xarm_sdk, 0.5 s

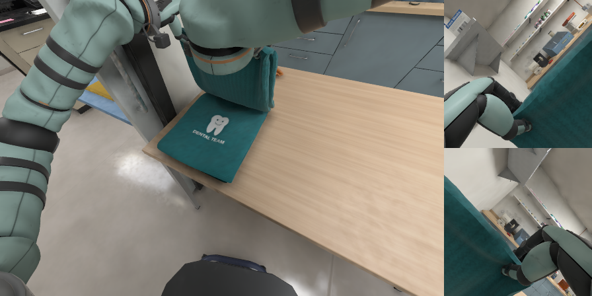R 613 -7 265, 56 -23 -80, 74 -30 60, 2, tips 17 23 104, 18 38 104, 3 36 104. L 687 172 265, 56 -23 -80, -74 31 -60, 3, tips 10 -21 104, 18 -36 103, 3 -37 105. Base. Head 9 36. Camera 238 16 404, 57 13 -81, 16 -99 -5
right.set_servo_cartesian([612.6, -6.7, 264.8, 142.9, 0.0, 67.6])
right.set_gripper_position(18)
right.move_thumb(16.6, 22.5, 104.4)
right.move_index(17.8, 37.8, 104.0)
right.move_middle(3.2, 36.0, 104.3)
left.set_servo_cartesian([687.1, 171.8, 265.4, -143.0, 0.0, -112.6])
left.set_gripper_position(33)
left.move_thumb(10.4, -20.9, 104.0)
left.move_index(17.5, -35.8, 103.0)
left.move_middle(2.9, -37.5, 104.9)
base.move(0.0, 0.0, 0.0)
head.move(9.4, 36.4)

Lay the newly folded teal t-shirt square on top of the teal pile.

right.set_servo_cartesian([588.9, 2.7, 229.8, 147.4, 0.2, 67.7])
right.set_gripper_position(0)
right.move_thumb(16.1, 53.7, 91.3)
right.move_index(14.2, 19.0, 92.8)
right.move_middle(5.0, 27.9, 99.1)
left.set_servo_cartesian([663.6, 181.2, 230.1, -147.5, -0.3, -112.4])
left.set_gripper_position(0)
left.move_thumb(16.3, -52.5, 91.3)
left.move_index(14.3, -19.7, 92.7)
left.move_middle(5.1, -27.8, 98.9)
base.move(-0.1, 0.0, 0.0)
